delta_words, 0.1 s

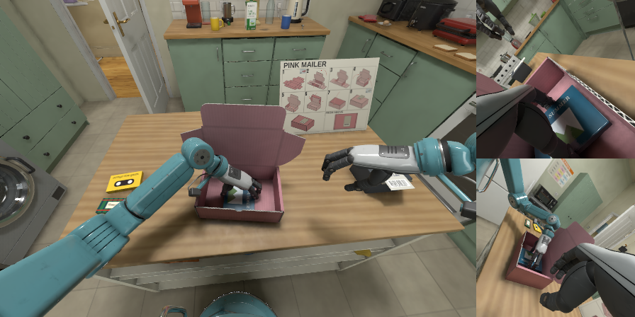R 233 335 227, -22 97 12, -85 -25 46, 38, tips 15 20 124, 21 73 126, 4 73 125. L 5 511 292, 1 100 8, -100 1 6, 96, tips 15 8 124, 21 -103 125, 5 -102 125. Base. Head 0 49. Camera 1330, 0 75 66, 100 0 0

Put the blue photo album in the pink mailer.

R close 1t500500500i500500500m500500500 L down 1 tipaway 0 close 15t500480503i500511502m500509500 B500500500
